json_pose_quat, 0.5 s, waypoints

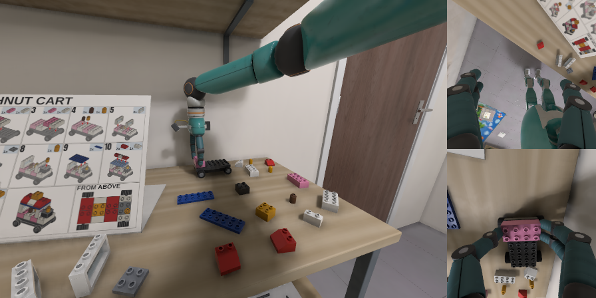R 599 -378 59, 0 0 -100, 89 -46 0, 58, tips 0 -38 145, 12 36 146, -12 36 146. L 457 220 340, 0 0 -100, 0 -100 0, 126, tips 0 75 145, 12 -74 147, -12 -74 147. Base. Head -46 15. Camera 170 -67 237, 67 -69 -27, -72 -70 0
{"right": {"position": [0.599, -0.378, 0.059], "rotation": [0.002, 0.853, 0.521, 0.000], "gripper": 0.058, "thumb": [0.000, -0.038, 0.145], "index": [0.012, 0.036, 0.146], "middle": [-0.012, 0.036, 0.146]}, "left": {"position": [0.457, 0.220, 0.340], "rotation": [0.001, 1.000, 0.002, 0.001], "gripper": 0.126, "thumb": [0.000, 0.075, 0.145], "index": [0.012, -0.074, 0.147], "middle": [-0.012, -0.074, 0.147]}, "base": [0.000, 0.000, 0.000], "head": [-0.801, 0.268]}

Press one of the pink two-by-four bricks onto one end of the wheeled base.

{"right": {"position": [0.598, -0.378, 0.049], "gripper": 0.043, "thumb": [0.000, -0.014, 0.139], "index": [0.012, 0.017, 0.142], "middle": [-0.012, 0.017, 0.142]}, "head": [-0.799, 0.269]}
